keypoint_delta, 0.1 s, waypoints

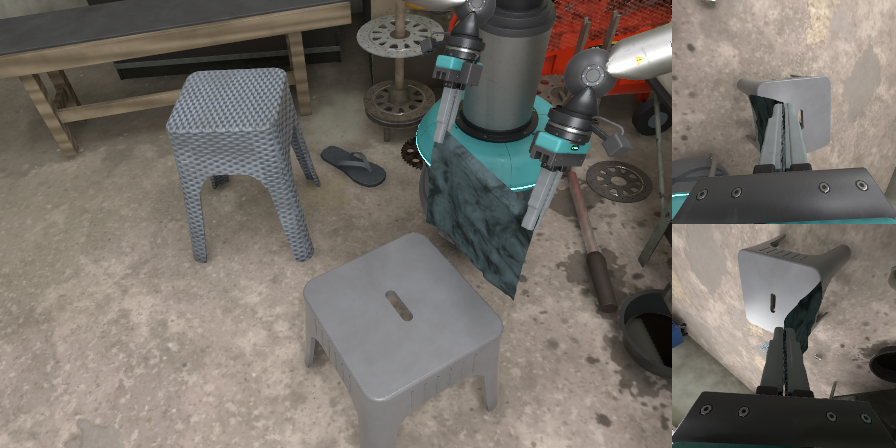R 150 606 769, -25 85 -47, 78 46 42, 2. L 261 616 556, -28 88 -39, -79 -44 -43, 2. Camera 1158, -6 73 68, 100 8 0

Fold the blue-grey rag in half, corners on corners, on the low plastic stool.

R500500500503502502496497498 L500500500504502502496498498
